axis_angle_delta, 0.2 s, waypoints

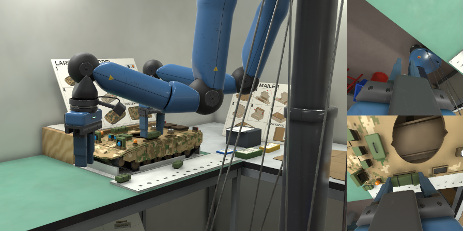R 449 -23 121, 0 0 -100, -14 -99 0, 70. L 276 482 155, 0 0 -100, 28 -96 0, 22. Base. Camera -486 1229 444, 55 -82 -16, -83 -56 3

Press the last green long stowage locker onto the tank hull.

right position: 0.0 0.0 -0.8; rotation: 0.54 -0.83 -0.16 0.1; gripper: 6.0
left position: 0.0 0.0 0.0
base: 0.0 0.0 0.0
